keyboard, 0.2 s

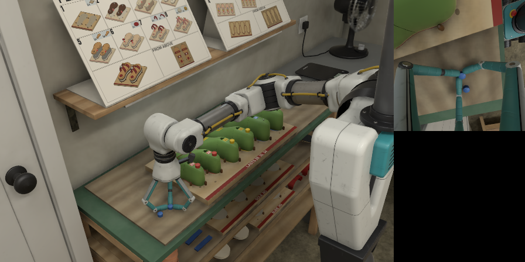R -117 799 833, -1 100 0, 2 0 -100, 10, tips 0 -5 166, 13 7 167, -12 6 167. Base. Camera 785, -3 53 85, 100 5 0

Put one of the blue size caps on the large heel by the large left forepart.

> x10 thumb 0 1 -1 index -2 -1 -1 middle 1 -1 -1
